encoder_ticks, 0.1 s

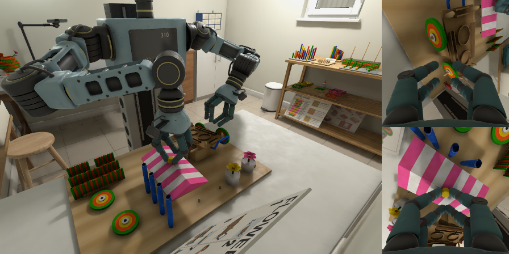R joints 72 40 -69 101 -103 101 27, 479 -157 110, 0 0 -100, -87 -49 0, 9, tips 18 -12 131, 19 13 131, -19 6 130, -19 -5 130. L joints 43 58 -54 126 -92 67 -51, 377 78 94, 0 -60 -80, -30 -76 58, 24, tips 19 20 131, 19 -20 131, -19 -20 131, -19 19 131. Torso joints 654. Base. Camera 829 -360 429, -69 51 -51, 59 80 0
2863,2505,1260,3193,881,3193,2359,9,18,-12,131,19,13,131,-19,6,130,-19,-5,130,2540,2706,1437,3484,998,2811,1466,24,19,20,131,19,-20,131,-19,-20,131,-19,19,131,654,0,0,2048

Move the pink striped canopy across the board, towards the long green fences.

2914,2508,1275,3203,932,3238,2374,0,18,0,125,19,-8,122,-19,-11,121,-19,11,121,2540,2706,1437,3484,998,2811,1466,24,19,20,130,19,-20,131,-19,-20,131,-19,20,131,654,0,0,2048
